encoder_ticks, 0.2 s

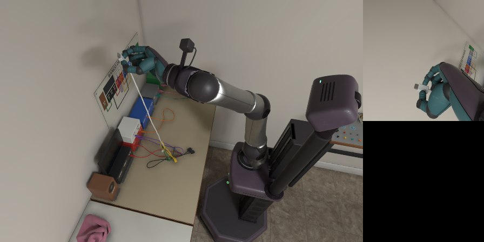R joints -32 16 20 34 -79 70 136, 557 208 868, 94 34 0, 34 -94 0, 5, tips 17 32 106, 18 60 108, 6 45 63, -10 43 56, -22 42 50. Torso joints 692. Base. Camera 281 649 1220, 15 -61 -78, -97 -23 0
1683,2226,2272,2435,1152,2848,3595,5,17,32,106,18,60,108,6,45,63,-10,43,56,-22,42,50,692,0,0,2048

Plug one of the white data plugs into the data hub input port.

1685,2224,2272,2441,1152,2847,3599,0,17,39,103,20,51,104,6,45,63,-11,43,56,-22,42,51,718,0,0,2048
